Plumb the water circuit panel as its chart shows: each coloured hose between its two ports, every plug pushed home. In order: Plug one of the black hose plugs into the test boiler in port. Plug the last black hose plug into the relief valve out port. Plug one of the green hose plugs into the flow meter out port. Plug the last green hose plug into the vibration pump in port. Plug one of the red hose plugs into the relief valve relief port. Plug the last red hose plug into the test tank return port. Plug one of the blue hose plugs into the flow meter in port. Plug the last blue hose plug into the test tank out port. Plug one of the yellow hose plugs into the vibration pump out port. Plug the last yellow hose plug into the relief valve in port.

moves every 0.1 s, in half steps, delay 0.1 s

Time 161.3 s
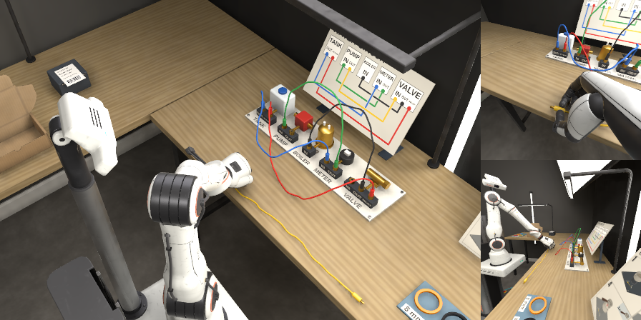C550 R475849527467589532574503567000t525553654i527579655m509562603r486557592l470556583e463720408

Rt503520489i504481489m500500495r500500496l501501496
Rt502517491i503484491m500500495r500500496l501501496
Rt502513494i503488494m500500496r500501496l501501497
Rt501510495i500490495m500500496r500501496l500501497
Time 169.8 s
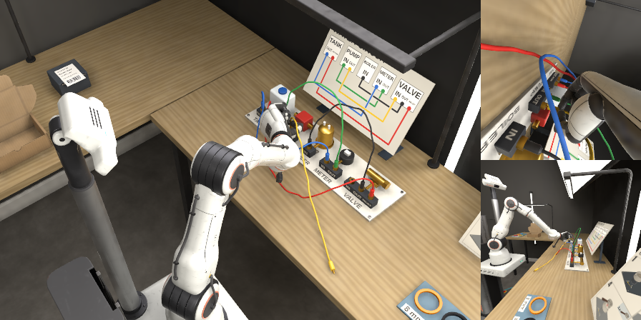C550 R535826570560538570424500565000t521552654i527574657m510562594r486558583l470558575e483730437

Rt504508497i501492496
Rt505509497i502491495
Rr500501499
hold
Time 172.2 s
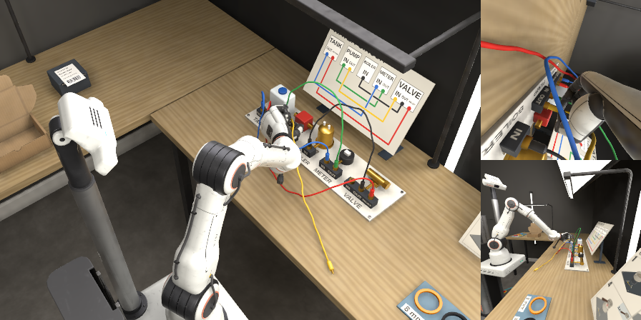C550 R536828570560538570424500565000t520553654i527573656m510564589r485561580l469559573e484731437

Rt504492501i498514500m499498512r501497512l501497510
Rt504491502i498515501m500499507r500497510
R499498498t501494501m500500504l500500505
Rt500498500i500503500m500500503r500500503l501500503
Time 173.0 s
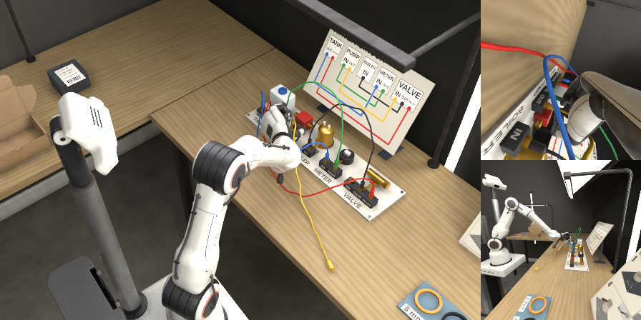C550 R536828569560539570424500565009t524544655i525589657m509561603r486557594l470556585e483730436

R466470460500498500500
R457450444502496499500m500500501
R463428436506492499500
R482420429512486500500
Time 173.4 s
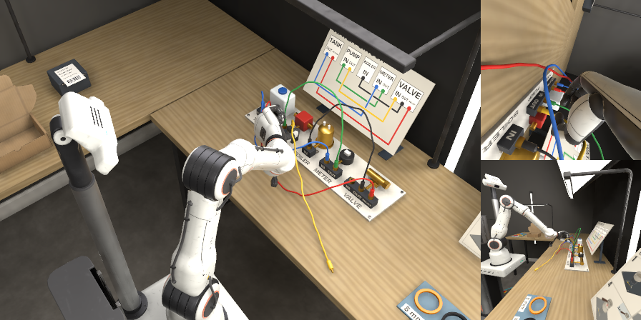C550 R528819560559537572423500563009t525545655i525589657m509562605r486557594l470556585e476724423

R505436408507484503500
R524464389499484505500
R537482384491482508500
R541492383485480509500
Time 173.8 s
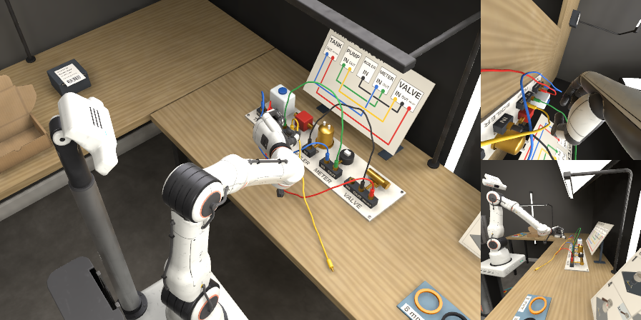C550 R529808542550535579416496555009t525545655i525589657m509562605r486557594l470556585e471721411

R543498382475476508500
R543502382463472508500
R544504387452470506500
R545508389440468501500
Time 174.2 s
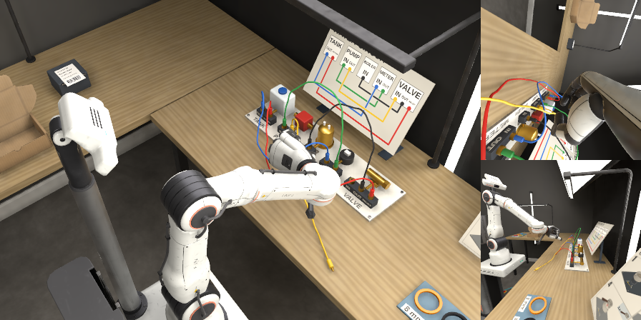C550 R537807517532551580407498538009t525545655i525589657m509562605r486557594l470556585e471721407

R542510395433470498500
R539510402431472495500
R535512408430476493500
R533514412427480491500
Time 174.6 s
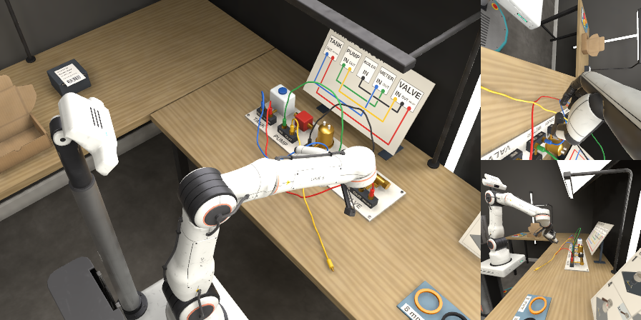C550 R545811490516584552401513509009t525545655i525589657m509562605r486557594l470556585e482723412

R532518415427482491500
R531524416428484490500
R530538419428486493500
R526552428428486497500
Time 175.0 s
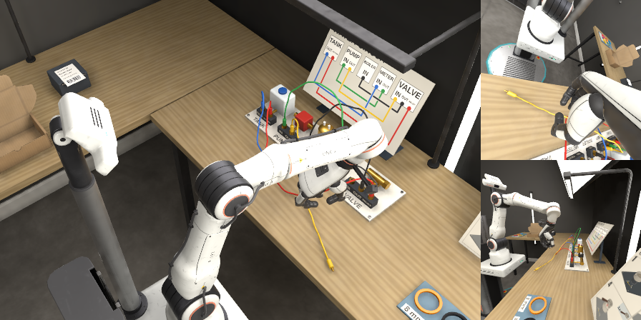C550 R553817469518598505403519485009t525545655i525589657m509562605r486557594l470556585e490727421

R519572454430482500500
R507584481438478502500
R502574496460484503500
R499554498482494504500
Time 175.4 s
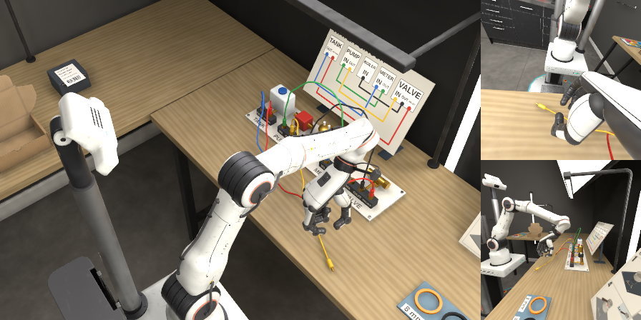C550 R556830459520592466406508467009t525545655i525589657m509562605r486557594l470556585e500735433

R500524496
R501506497500500500500
R499498498
hold
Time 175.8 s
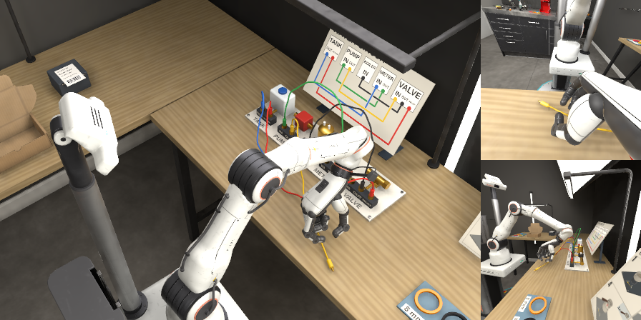C550 R556838459519589458407503464009t525545655i525589657m509562605r486557594l470556585e503739438

hold
hold
R499500498
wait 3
R499506479500504500500
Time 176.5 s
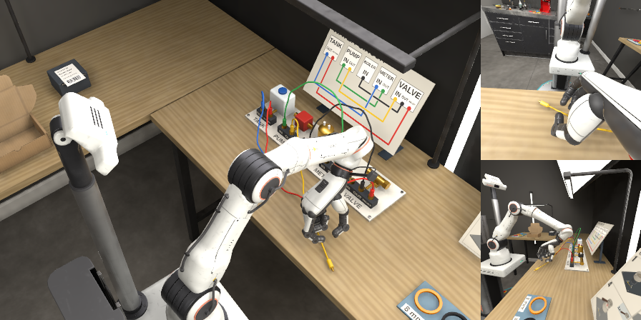C550 R556838459519589459407503464009t525545655i525589657m509562605r486557594l470556585e503739438

R498512462500508500500
R498514454500510500500
R498514459500510500500
R498514462500508500500
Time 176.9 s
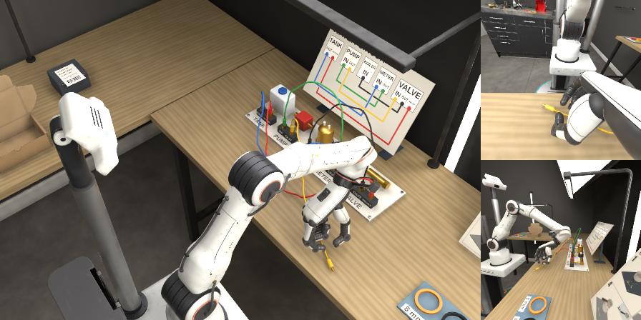C550 R556841450516589457404503471009t525545655i525589657m509562605r486557594l470556585e504738434

R498514466500508500500
R497516472500506500500
R497520480
R497520488
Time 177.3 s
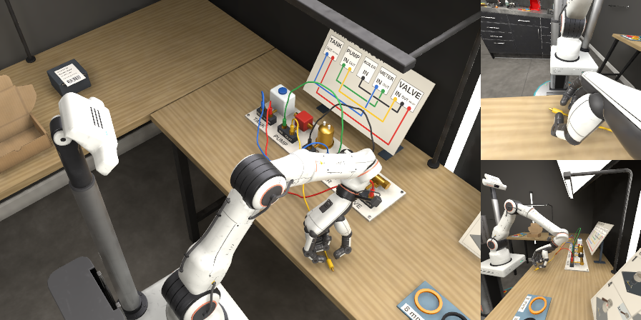C550 R556845445514589456403503475009t525545655i525589657m509562605r486557594l470556585e505738432

R500518496
R499514498
R499510498
R497506499
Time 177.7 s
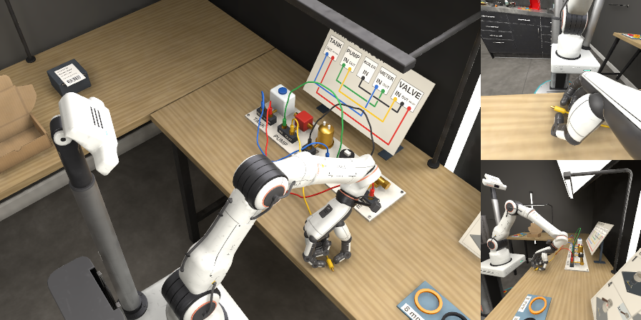C550 R556849444514589456403503475009t525545655i525589656m509562605r486557594l470556585e506739433

hold
R499502498502502499500
hold
Rt500503500i500498501
Rt500505500i500496501
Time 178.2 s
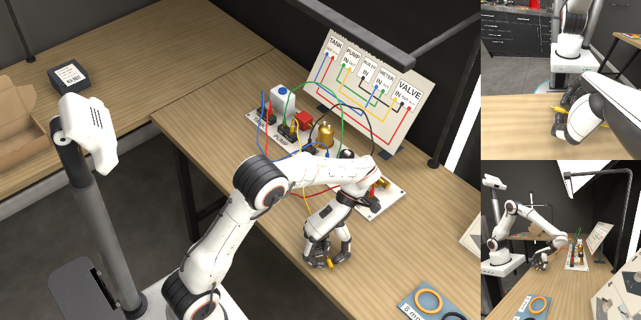C550 R556849444514589457403503475009t525545655i525588656m509562605r486557594l470556585e506738433

hold
Rt500503500i500496501
Rt499503500i500495500
hold
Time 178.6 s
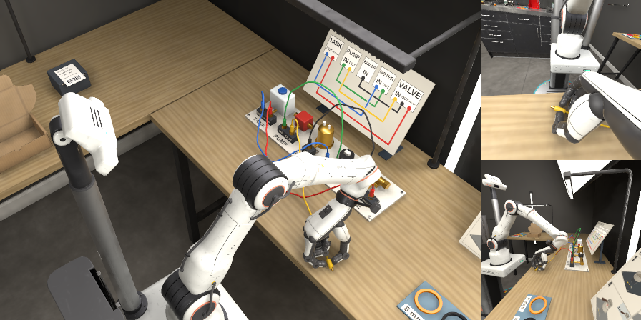C550 R555849444514589457403503475002t525550655i526584656m509562605r486557594l470556585e506738433

Rt500503500i500495500
Rt500498500i500501500
Rt501508496i501492496m500500498r500500498l500500498
Rt502517491i503484491m500499495r500500496l500500496
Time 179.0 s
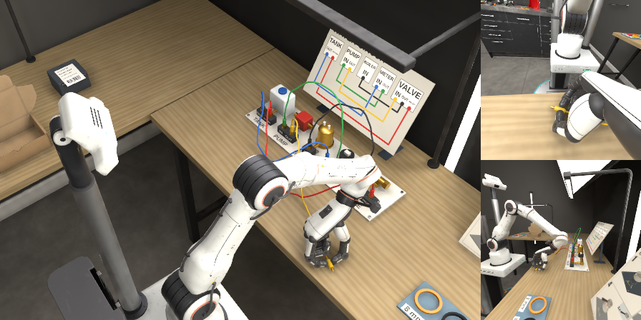C550 R556849444514589457403503476000t524551654i526581656m509562605r486557594l470556585e506739433

Rt504524487i505478487r500500496l501500496
Rm500500495r500500496l501501496
Rt503523488i505478487m500500495r500500496l501501496
Rm500500496r500501496
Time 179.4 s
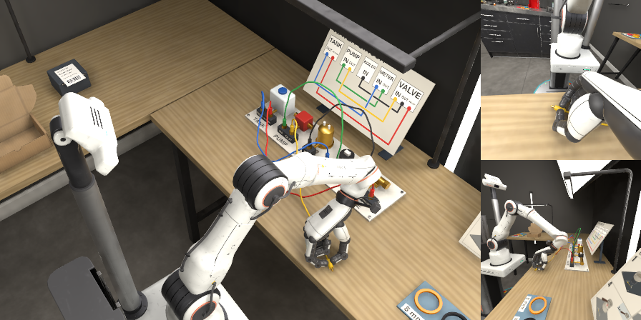C550 R556849444514589457403503476000t525554653i526579655m509561600r486557589l470556580e506739433

Rt503523487m500500496r500501496l500501497
R499500498m500500496r500501496l500501497
R499486498501500497500m500500496r500501496l500501497
R499466498506502494500m500501496r500501497l500501497
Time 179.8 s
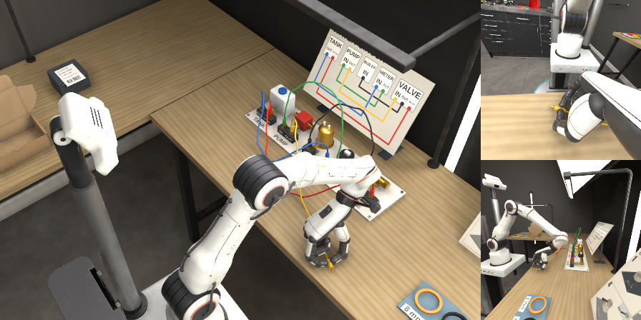C550 R556849444514589457403504476000t525554654i526579656m509561593r486558583l470558575e506738432

R498442497520508490500t502520489i504481488m500501497r500501497l500501497
R500428496534516491500t501516492i503484491m500501497r499501497
R501424497549526491500m500502498r499502498l500501499
R503428505560534491500t502519490i504482489
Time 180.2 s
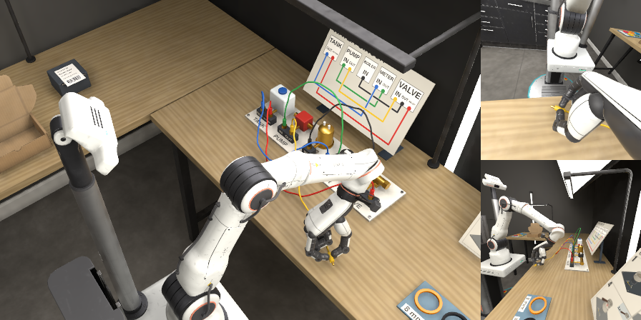C550 R556836444517595473402514486000t525554654i526579656m509563589r486559579l469559572e495728420

R507434515566534490500t503521488i505480487r500502500
R510442529568532489500t503523487i505477486
R512452539568530489500
R515462547568530489500t503524486i505476485m500500501
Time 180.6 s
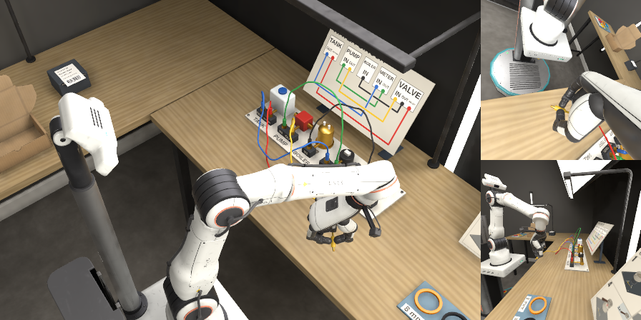C550 R558823452523596516404520519000t525554654i526579656m509564588r486561579l469560572e481722407

R516470553569532486500
R516476558566534486500
R517480562565538484500
R518482568561540481500
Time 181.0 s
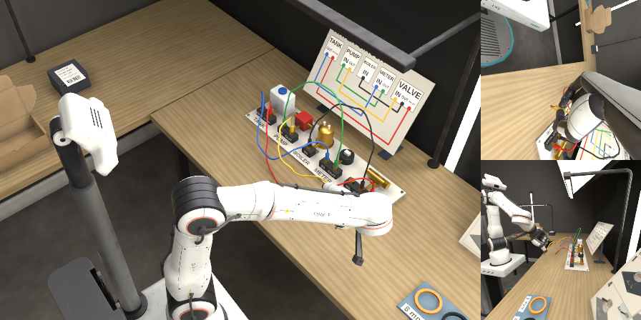C550 R562815467540575552415510551000t525554654i526579656m509564589r486561579l469560572e471721403

R519484573553540479500
R520486579548540478500
R520490579537538480500
R522492583528536481500
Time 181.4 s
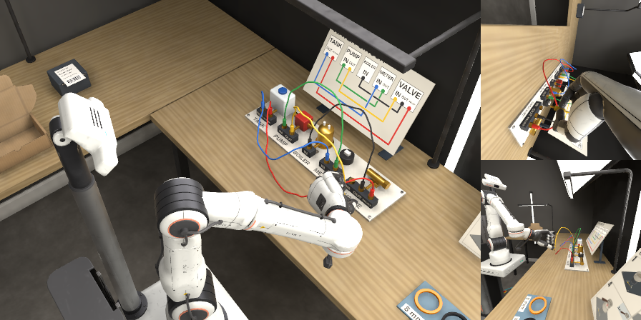C550 R567811482564549560432498574000t525554654i526579656m509564589r486561579l469560572e466720402

R524496589519532481500
R528506596511530487500
R531522598505528492500
R533556578496524500500
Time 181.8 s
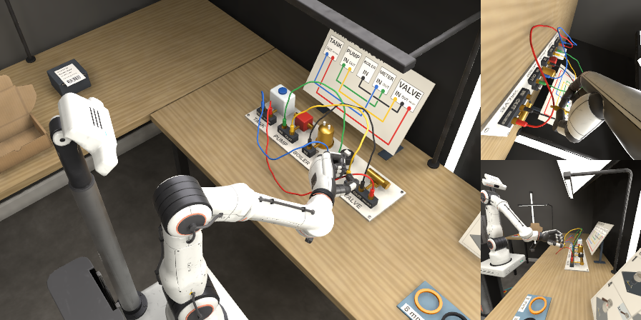C550 R575809501583533545454493589000t525554654i526578656m509564589r486561579l469560572e468720404

R531582551490518506500
R523572526492510507500
R512548509496502505500
R503524501
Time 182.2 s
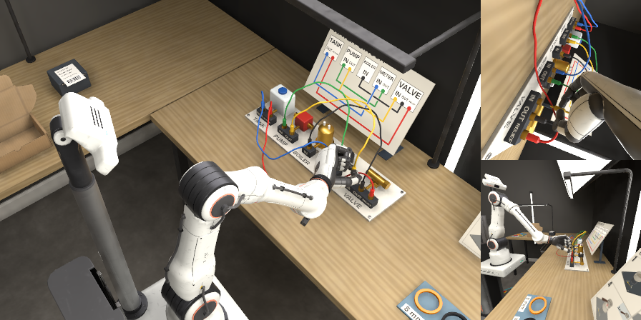C550 R582825512587538530468498595000t525554654i526579656m509564589r486561579l469560572e481724417

Rt503523488i505479487
Rt502519490i503482489m500501498r499501498l500500499
R500500500t502515493i503485493m500501497l500501498
Rt501512494i502489494l500501499
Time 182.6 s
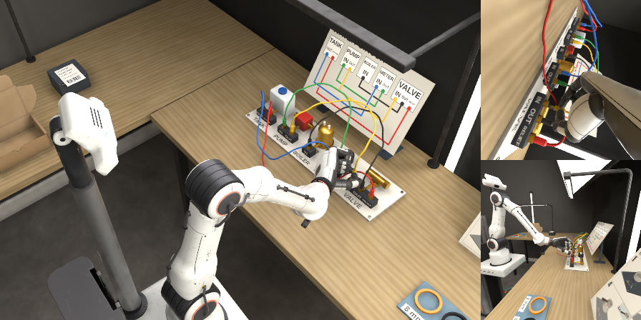C550 R582827513587539530468498595000t525553654i528579656m509565588r485562578l468560571e482724417

Rt501512494i500488494m500499500l501500500
Rm500499502r500500501l501499501
hold
hold
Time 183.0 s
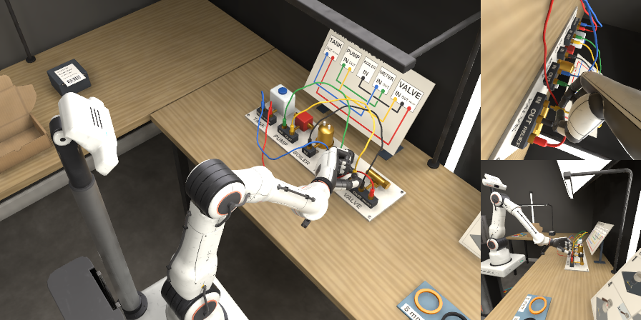C550 R582827513587539531468498595000t525553654i526578657m509564588r485562578l468560571e482724417

hold
R497502499502500499500
R495504499503500498500
R495506499503500498500
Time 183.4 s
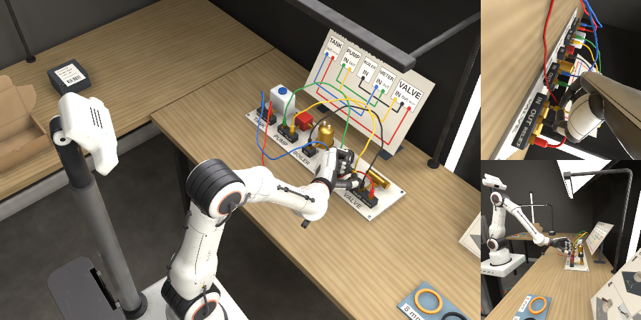C550 R582828513587539531468497595000t525553654i526578657m509564588r485562579l468560571e483724417

R497506499
R500508500
R501508497
R501510497
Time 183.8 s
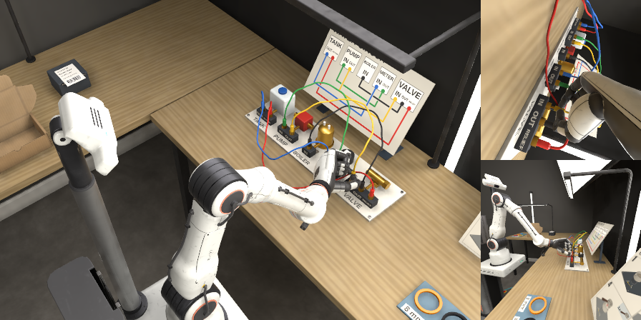C550 R582829513587537531467497595000t524553654i526579657m509564588r485562579l468560571e484725419

R499512498t502515493i503486492m500500501l501500501
R499512498t503518491i504483490
Rt503520490i504481489
Rt504523488i505479487
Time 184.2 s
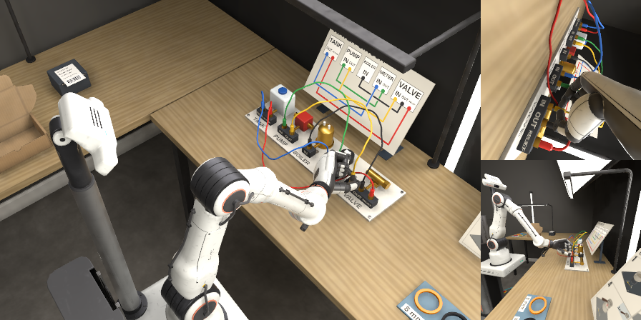C550 R582830513587537531467496595000t524553654i526579657m509564589r485562579l468560572e485725419

Rt504525486i505477485
Rt504526485i505476484r500500501
R501502497t503519490i504482489m500500503r500499502l501499502
R500502500t501506496i501495496m500499508r500497509l502497507
R500500500t501497500i500504500m500498508r500498509l501498508
Rt500496500i499505500m499499511r500499505l500498505
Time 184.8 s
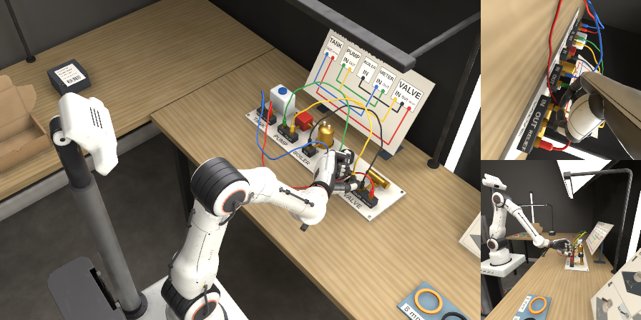C550 R582830513587537531468497595000t524553654i526579656m509563593r486560583l469558575e485725419

R501498497i499505501r500500503l500499502
R501494497t500498501m500500506r500500503l500500502
R501486497497500499500i500502500m500500503r500500503l501500502
R501478497493500497500t500504500i500498500r500498504l501499504
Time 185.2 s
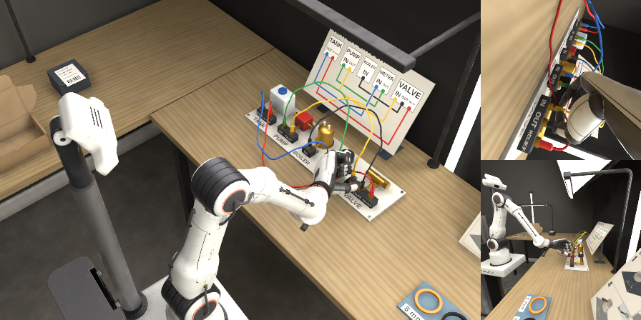C550 R582830513587538531468497595003t524549655i525585657m509562604r486559591l469556581e484725419

R500474500495500499500t500506500i500495500
R500476500
R501484497t500503500i501494500
Rt500503500i501494500
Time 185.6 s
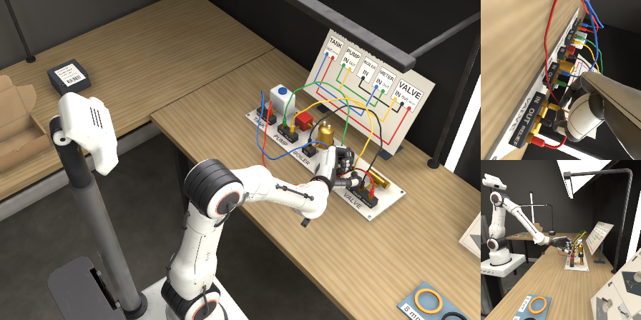C550 R582825513588538530467500595000t524555655i526582657m509562605r486557594l470555585e481723416

Rt500503500i501494500
R500500500t500504500i500494499
Rt500505499i500493498
R499500498t500501498i500497498
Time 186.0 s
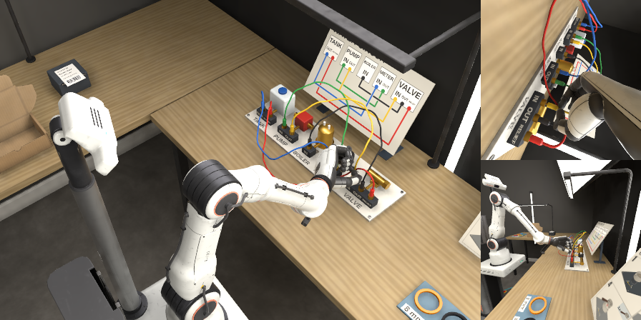C550 R582825513588538530468500595000t524556656i526577658m509562605r486557594l470555585e481723417

Rt501506496i501493496m500500499r500501498l501501499
Rt502510495i502489494m500500495r500500496l501501496
Rt502508496i502492496r500500496
Rt501507497m500500495r500500496l501501496
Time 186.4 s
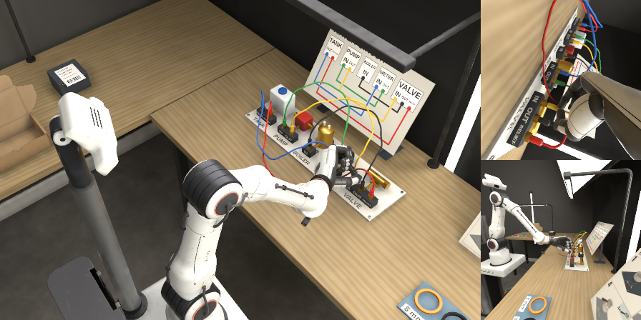C550 R582825513588538530468500595000t524556655i526576657m509562602r486557591l470556582e481723416

Rt501509496i501492495m500500496r500500496l501501496
Rt501510495i501490494m500500496r500501496
R499502498t502511495i502489494m500500496r500501496l500501497
R498504497t502512494i502488493m500500496r500501496l500501497
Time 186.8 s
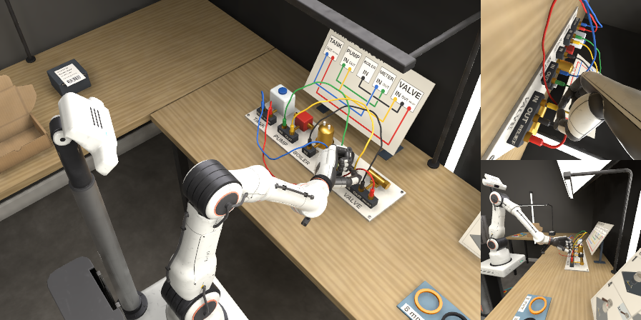C550 R582825513588538530468500595000t524557655i526576657m509562596r486558586l470557577e481723416

R498510497t502513494m500500496r500501496l500501497
R498516497m500501496r500501496l500501497
R498520497m500501497r499501497
R497524495m500502498r499502498l500501498
